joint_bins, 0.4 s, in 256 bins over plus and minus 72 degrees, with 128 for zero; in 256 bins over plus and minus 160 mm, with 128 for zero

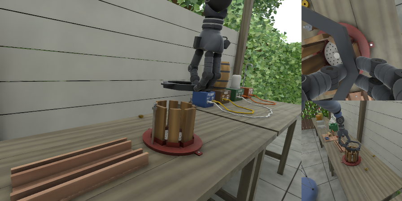R joints 22 124 -25 137 -67 12 1, 407 -621 247, 10 -14 -99, -58 80 -17, 9, tips 0 -17 176, 15 14 177, -15 14 177. Torso joints 642. Base. Camera 409 -43 297, 27 -94 -20, -96 -29 6

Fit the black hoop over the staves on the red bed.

110 123 139 126 131 122 138 0 128 128 128 128 128 128 128 128 128 128 128 128 128
